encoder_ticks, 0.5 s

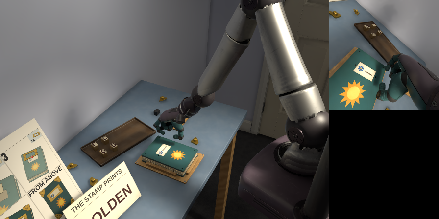R joints 9 40 14 121 -11 -15 -8, 505 70 61, 0 0 -100, 95 31 0, 21, tips 16 22 107, 17 72 108, 6 43 73, -10 41 64, -22 40 57. Torso joints 708. Base. Camera -198 748 887, 59 -55 -58, -68 -73 0
2147,2498,2202,3423,1927,1877,1959,21,16,22,107,17,72,108,6,43,73,-10,41,64,-22,40,57,708,0,0,2048

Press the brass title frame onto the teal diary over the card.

2191,2492,2227,3412,1897,1901,1963,28,15,13,109,15,81,110,6,43,74,-10,40,66,-21,39,60,708,0,0,2048
